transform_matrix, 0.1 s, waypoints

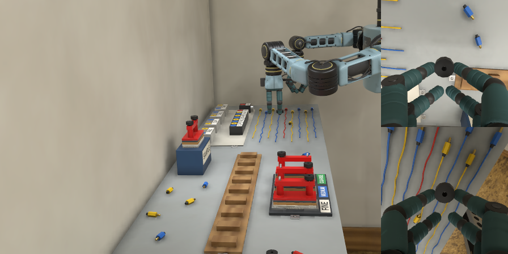R 372 -458 131, 0 0 -100, -92 -39 0, 22, tips 19 -19 131, 19 20 131, -19 13 129, -19 -13 130. L 460 128 164, 0 0 -100, -5 100 0, 20, tips 19 18 131, 19 -19 131, -19 -8 128, -19 10 128. Base. Camera 383 2092 596, 19 -95 -24, -98 -18 -6
right matrix: 0.388 -0.922 0.003 0.372 -0.922 -0.388 0.002 -0.458 0.000 -0.003 -1.000 0.131; gripper: 0.022; thumb: 0.019 -0.019 0.131; index: 0.019 0.020 0.131; middle: -0.019 0.013 0.129; ring: -0.019 -0.013 0.130
left matrix: -0.999 -0.054 0.002 0.460 -0.054 0.999 0.000 0.128 -0.002 0.000 -1.000 0.164; gripper: 0.020; thumb: 0.019 0.018 0.131; index: 0.019 -0.019 0.131; middle: -0.019 -0.008 0.128; ring: -0.019 0.010 0.128
base: 0.000 0.000 0.000

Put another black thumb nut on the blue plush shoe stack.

right matrix: 0.382 -0.924 0.007 0.372 -0.924 -0.382 0.001 -0.454 0.001 -0.007 -1.000 0.133; gripper: 0.005; thumb: 0.019 -0.014 0.130; index: 0.019 0.013 0.129
left matrix: -0.999 -0.041 -0.001 0.460 -0.041 0.999 -0.003 0.132 0.001 -0.003 -1.000 0.164; gripper: 0.005; thumb: 0.019 0.014 0.130; index: 0.019 -0.012 0.129; middle: -0.019 -0.010 0.129; ring: -0.019 0.012 0.129
base: 0.000 0.049 0.000
